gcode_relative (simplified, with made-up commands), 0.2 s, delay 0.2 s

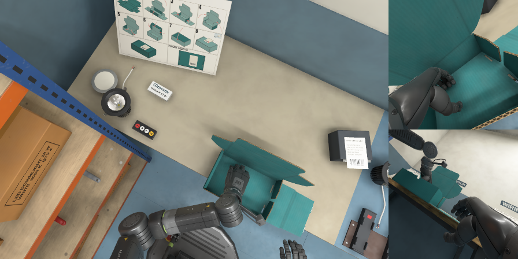R 344 -193 757, 75 43 -51, 45 23 86, 53, tips 15 13 124, 21 81 125, 4 81 125, -13 81 121, -28 84 109. L 467 66 782, 0 1 -100, -100 -2 0, 47, tips 15 -16 125, 21 -79 125, 4 -78 125, -12 -79 122, -27 -81 109. Base. Camera 367 205 1762, 20 10 -97, 48 -88 1

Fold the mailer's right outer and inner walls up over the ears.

T1 G91 G1 X20.2 Y4.6 Z-14.6 A1.4 B-3.1 C0.1 S55.1
T1 M100 (index) 0.1 1.5 0.0
T1 M100 (little) 0.0 1.0 0.0
T2 G91 G1 X-2.9 Y1.0 Z-3.5 A0.5 B-0.1 C-1.1 S47.9
T2 M100 (thumb) -1.0 0.2 -0.1
